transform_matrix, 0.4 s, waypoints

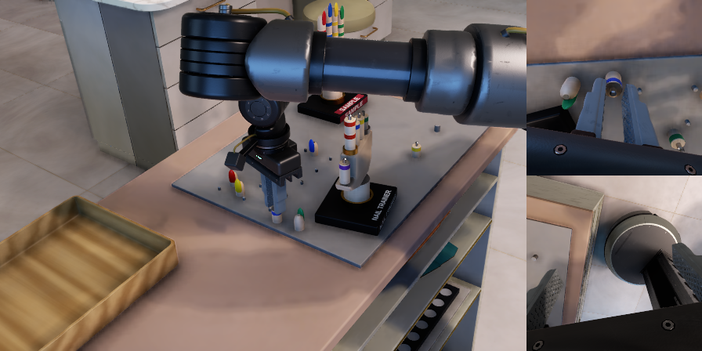R 400 -220 260, 0 0 -100, -68 -73 0, 110. L 454 426 49, 0 0 -100, 100 8 0, 18. Camera -331 851 708, 74 -38 -56, -51 -86 -8
right matrix: 0.734 -0.680 0.000 0.400 -0.680 -0.734 0.000 -0.220 0.000 0.000 -1.000 0.260; gripper: 0.110
left matrix: -0.078 0.997 0.000 0.454 0.997 0.078 0.004 0.426 0.004 0.000 -1.000 0.049; gripper: 0.018

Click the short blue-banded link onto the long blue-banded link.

right matrix: 0.734 -0.680 0.000 0.400 -0.680 -0.734 0.001 -0.221 0.000 -0.001 -1.000 0.260
left gripper: 0.000
